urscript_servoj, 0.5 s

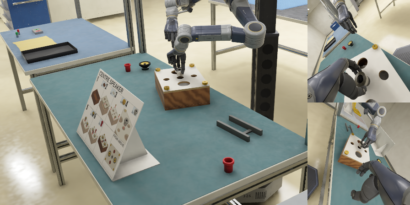R joints 30 63 -86 102 76 -63 -18, 385 37 1003, 0 0 -100, 8 100 0, 50, tips 14 14 124, 23 79 125, 6 80 125, -10 40 66, -22 39 59. L joints 96 63 -93 98 97 -75 -68, 366 334 963, 0 0 -100, -40 92 0, 41, tips 17 -18 124, 24 -74 125, 6 -74 125, -11 -43 56, -22 -42 51. Torso joints 671. Base. Camera 356 2092 1630, 8 -90 -43, -100 -5 -8
servoj([0.5256, 1.1072, -1.5036, 1.7839, 1.3228, -1.1045, -0.3192]) # right
rq_move(121) # right
set_thumb([0.014, 0.014, 0.124]) # right
set_index([0.023, 0.079, 0.125]) # right
set_middle([0.006, 0.080, 0.125]) # right
set_ring([-0.010, 0.040, 0.066]) # right
set_little([-0.022, 0.039, 0.059]) # right
servoj([1.6680, 1.1041, -1.6219, 1.7114, 1.6894, -1.3141, -1.1841]) # left
rq_move(147) # left
set_thumb([0.017, -0.018, 0.124]) # left
set_index([0.024, -0.074, 0.125]) # left
set_middle([0.006, -0.074, 0.125]) # left
set_ring([-0.011, -0.043, 0.056]) # left
set_little([-0.022, -0.042, 0.051]) # left
set_torso([0.671])
set_base([0.000, 0.000, 0.0000])

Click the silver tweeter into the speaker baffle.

servoj([1.6685, 1.0861, -1.6365, 1.7000, 1.6723, -1.3035, -1.1967]) # left
rq_move(187) # left
set_thumb([0.017, -0.038, 0.120]) # left
set_index([0.022, -0.063, 0.123]) # left
set_middle([0.006, -0.065, 0.123]) # left
set_little([-0.022, -0.041, 0.051]) # left
